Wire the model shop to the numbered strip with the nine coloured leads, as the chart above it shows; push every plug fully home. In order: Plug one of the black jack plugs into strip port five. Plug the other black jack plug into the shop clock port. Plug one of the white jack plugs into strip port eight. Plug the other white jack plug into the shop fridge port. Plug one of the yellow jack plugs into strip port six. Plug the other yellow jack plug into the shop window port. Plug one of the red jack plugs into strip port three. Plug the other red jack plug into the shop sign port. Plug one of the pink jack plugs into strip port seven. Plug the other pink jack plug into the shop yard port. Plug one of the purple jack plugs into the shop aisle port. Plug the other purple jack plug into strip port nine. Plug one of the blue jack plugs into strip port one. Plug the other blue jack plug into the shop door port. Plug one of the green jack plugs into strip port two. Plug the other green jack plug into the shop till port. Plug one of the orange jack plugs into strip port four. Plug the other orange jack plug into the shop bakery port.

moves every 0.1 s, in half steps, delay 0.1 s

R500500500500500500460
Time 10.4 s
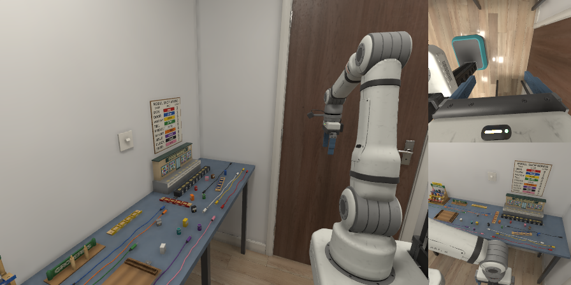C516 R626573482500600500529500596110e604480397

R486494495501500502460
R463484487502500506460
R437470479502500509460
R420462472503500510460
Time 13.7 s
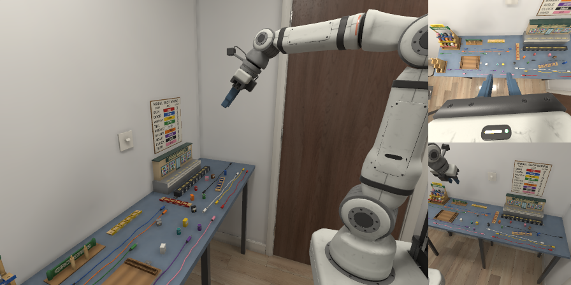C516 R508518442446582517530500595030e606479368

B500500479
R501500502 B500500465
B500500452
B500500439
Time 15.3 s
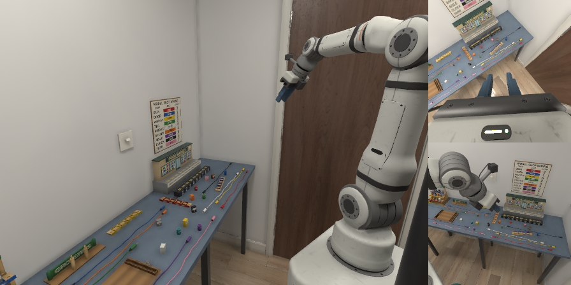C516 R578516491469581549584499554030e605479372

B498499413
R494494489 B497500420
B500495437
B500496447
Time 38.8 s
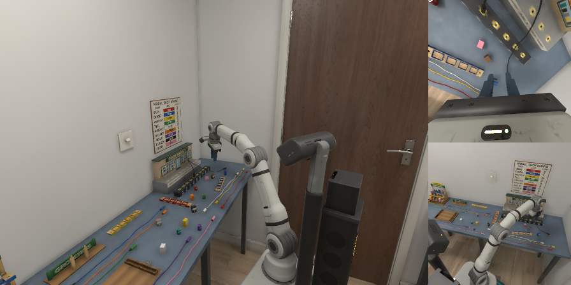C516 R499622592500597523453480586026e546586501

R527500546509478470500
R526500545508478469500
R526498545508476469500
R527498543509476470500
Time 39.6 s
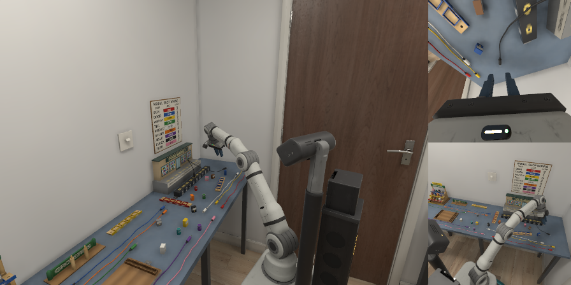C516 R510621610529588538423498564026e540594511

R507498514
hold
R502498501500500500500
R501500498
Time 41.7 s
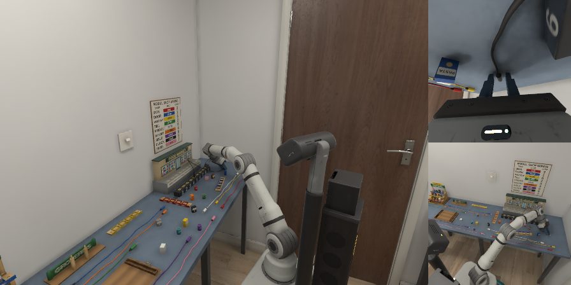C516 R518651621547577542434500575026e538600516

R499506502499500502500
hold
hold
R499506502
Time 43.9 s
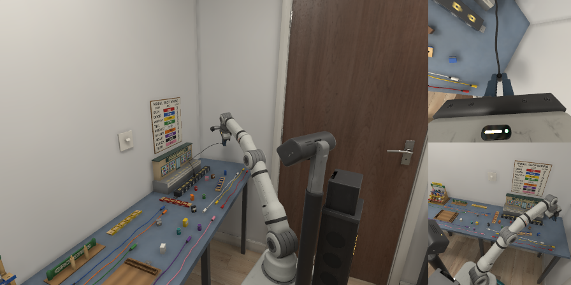C516 R516602621492587549482450585011e551594515

R467460493499510535500
R447476490496508536500
R430494486493506536500
R421504482491504537500
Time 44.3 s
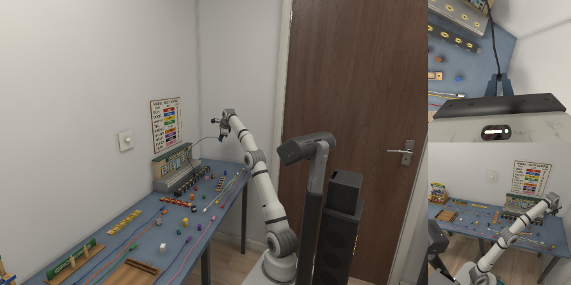C516 R505596619473583548502450587011e551594515

R416510482488504537500
R416514482486506536500
R418516480486506536500
R418518480485506535500
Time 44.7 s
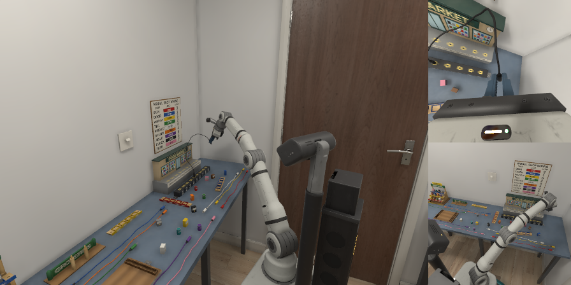C516 R487599615453577542518462591011e549592512

R424526482484506532500
R426536481482508531500
R435544482478510531500
R443550485477510528500
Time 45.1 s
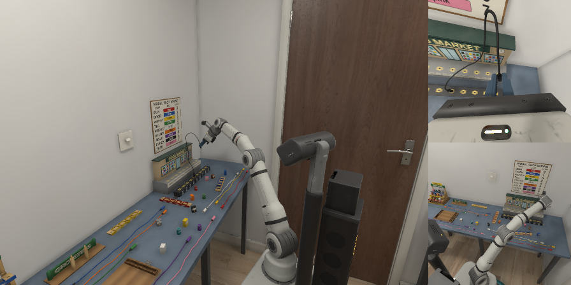C516 R472606611438570535531480593011e548591510

R450554492479508525500
R458554495483508520500
R474554500488506516500
R483548501492504509500
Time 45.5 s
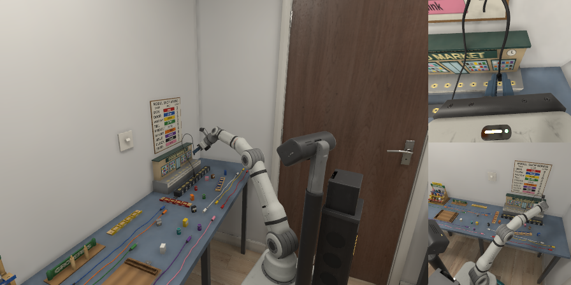C516 R462619610429564531538498593011e547591509

R494536501
R497528501499500502500
R500514500
hold
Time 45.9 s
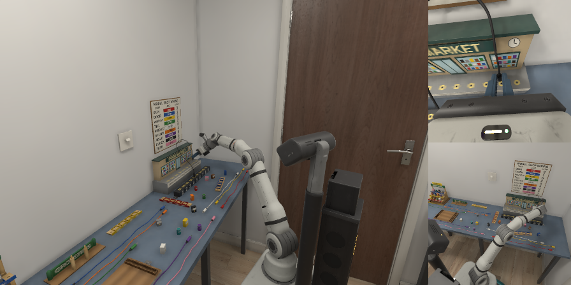C516 R461625610428563530539500592011e546591509

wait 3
R502506501
R503514502
R503518502
R502520501
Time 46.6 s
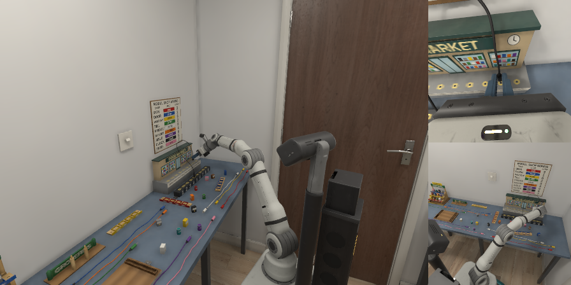C516 R462626610428563530539500592011e547591509

R500522500499500497500
R500526500
R499532502498500496500
R499530502496500495500
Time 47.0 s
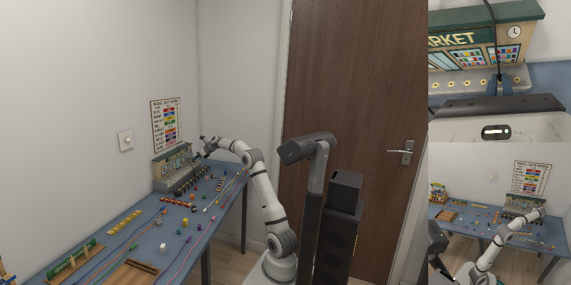C516 R462630610428563530539500592011e546591510

R499530502
R499518502
R499508502499500497500
R502500501500500500500
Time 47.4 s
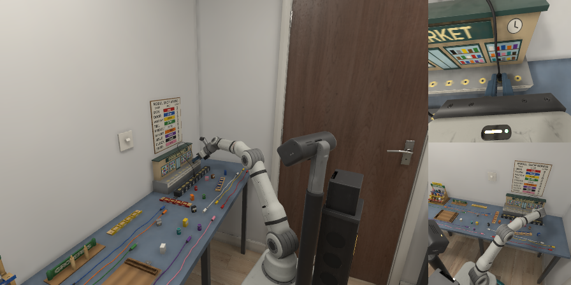C516 R462632610429563530539500592011e546591510

R502498501
hold
hold
R502498501500500500511
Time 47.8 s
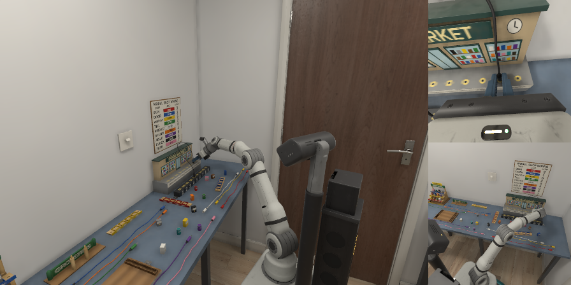C516 R462632610428563530539500592011e546591510

hold
hold
hold
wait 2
R510490495
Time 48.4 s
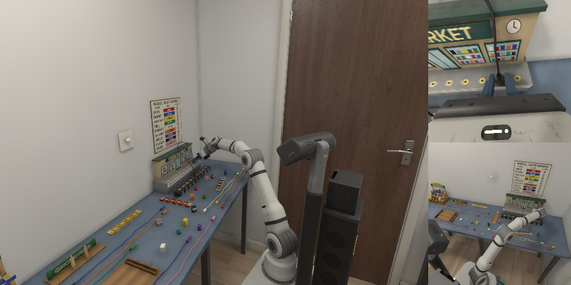C516 R462631611428563530539500592022e547591510

R524478489
R536466485502498497500
R540464483504494491504
R540462483506490483500
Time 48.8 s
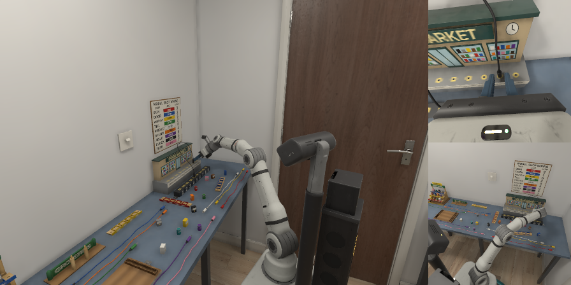C516 R468626608429564530538499593022e550588506

R539460484509486479500
R536462485510482473500
R533464486512480470500
R531472489512480470500
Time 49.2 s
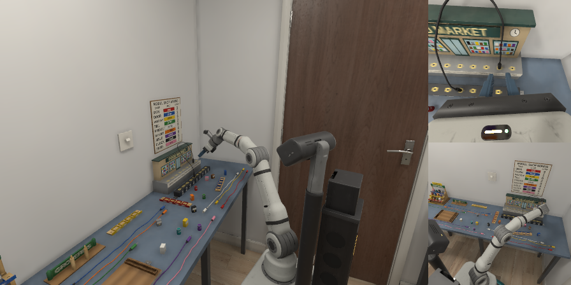C516 R476618605438574527525487596026e551587505

R533480490511480469500
R537494490511478469500
R540504490512478470500
R544512490512480470500
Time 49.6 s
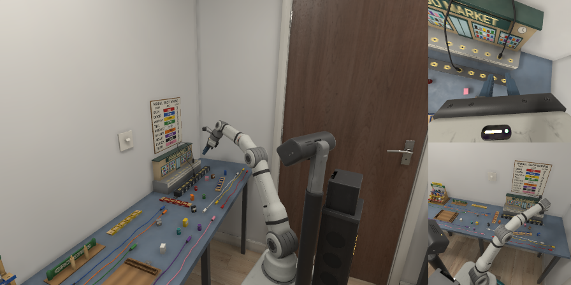C516 R483615602452584525505475597026e550588506

R544518490513480468500
R546522491512480467500
R546520491511480469500
R546520491512478470500
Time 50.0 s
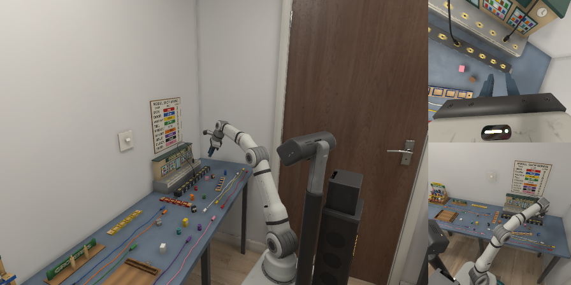C516 R493619601468591527484467593026e551586503

R546518491512478470500
R546520491513480468500
R546520491513480468500
R546518491511480469500
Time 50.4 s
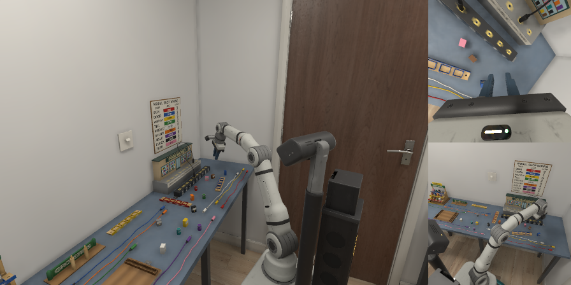C516 R503623599485594532462465585026e553582497

R548520493511480469500
R545520493513480468500
R546518491513480468500
R546518491512480470500
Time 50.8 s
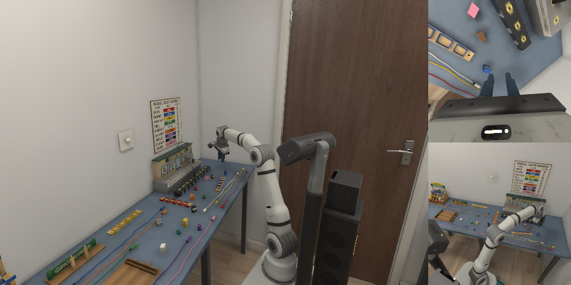C516 R513627597501592539441469575026e556580491

R546520491512480470500
R546518491512478470500
R545520493512478467500
R545518493512480467500
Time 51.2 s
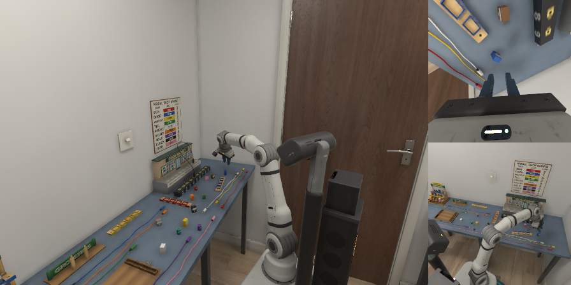C516 R523631595514586548424478561026e559577484

R543518492512480470500
R543516492511480472500
R540516493510482473500
R534514496510486478500
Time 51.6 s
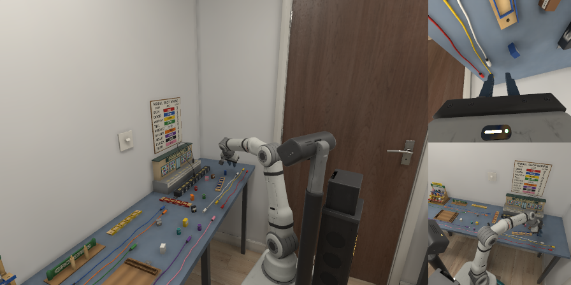C516 R532635594525577558412492548026e562575478

R527510496508490484500
R514506497504494491500
hold
hold
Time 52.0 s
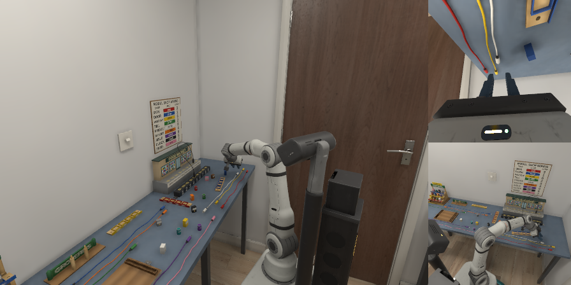C516 R536637593528572563409500541026e564574476

hold
hold
R504514505500502500500
R508530510
R509544513
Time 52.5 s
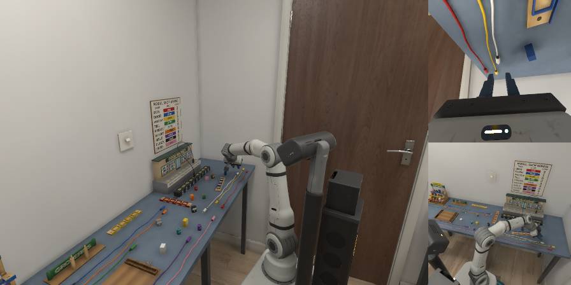C516 R536638593529572563409500542026e563574476

R507546512500502500500
R505544508
R504536505
R502526501
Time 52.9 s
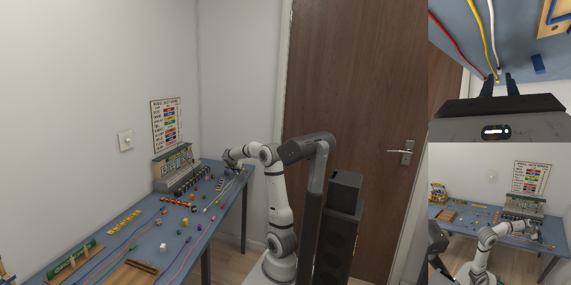C516 R538649595530572563410500543026e561575481

R500518500
R500510500
R500510500
R500510500500500500474
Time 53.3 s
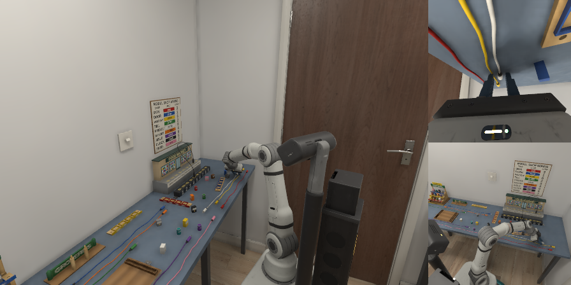C516 R538651596530572563410500543026e561576481

hold
hold
hold
hold
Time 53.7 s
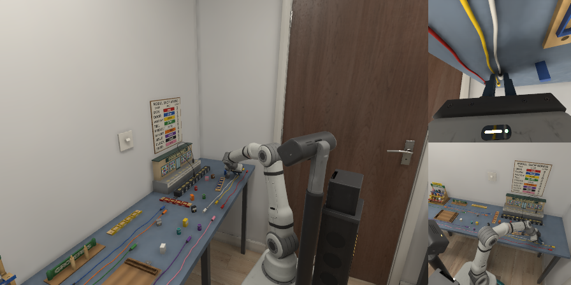C516 R539651595530571564410500543012e561576481

hold
hold
hold
hold
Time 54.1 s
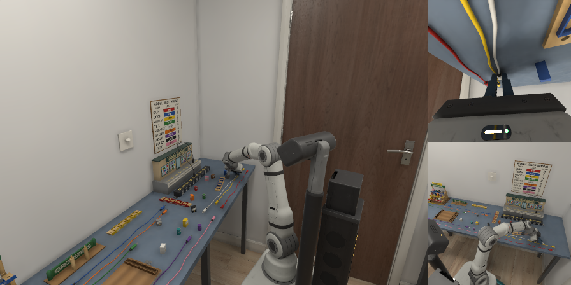C516 R539651595530571564410500543011e561576481

R496494502497502505500
R496474500497504508500
R497448498499506513500
R497424493500510519500
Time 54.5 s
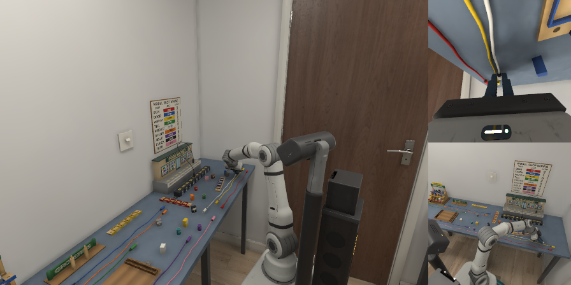C516 R538645595528573562411496545011e562575479

R497408491498516525500
R495398490499520531500
R493394488498520532500
R493392488498518532500
